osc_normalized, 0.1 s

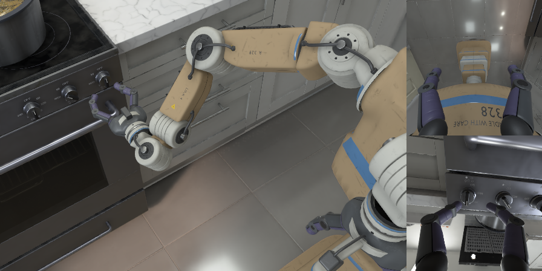R 346 -720 853, 1 -100 0, 100 1 -6, 47, tips 0 -32 146, 0 31 146. L 283 -16 1080, 0 0 -100, 0 -100 0, 126, tips 0 75 146, 0 -74 147. Camera 579 52 1665, -35 -50 -79, -83 57 0

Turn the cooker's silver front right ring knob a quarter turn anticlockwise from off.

[-0.027, -0.045, 0.001, 0.006, -0.055, -0.006, 0.25, 0.000, 0.000, 0.000, 0.000, 0.000, 0.000, 0.000, 0.000, 0.000, 0.000, 0.000, 0.000, -1.00, 0.000, 0.000, 0.000, 0.000, 0.000, 0.000]
